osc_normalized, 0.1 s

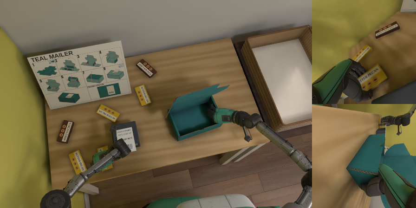R 599 -149 833, 70 8 -71, -18 98 -7, 4, tips 14 44 123, 21 62 123, 4 63 124, -12 63 122, -27 63 109. L 378 401 815, 0 0 -100, 24 -97 0, 51, tips 15 -10 125, 21 -75 126, 4 -77 126, -13 -77 122, -28 -81 109. Base. Camera 134 163 2121, 37 -1 -93, -3 -100 0

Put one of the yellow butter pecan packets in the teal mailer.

[0.000, 0.000, 0.000, 0.000, 0.000, 0.000, 1.00, 0.000, 0.000, 0.000, 0.000, 0.000, 0.000, 0.000, 0.000, 0.000, 0.000, 0.000, 0.000, 0.000, 0.000, 0.000, 0.000, 0.000, 0.000, 0.000, 0.000, 0.000, 0.30, -0.001, -0.028, -0.006, 0.000, 0.010, -0.005, 0.000, 0.005, -0.006, 0.000, 0.000, 0.000, 0.000, 0.007, 0.001, 0.000, 0.000, 0.000]
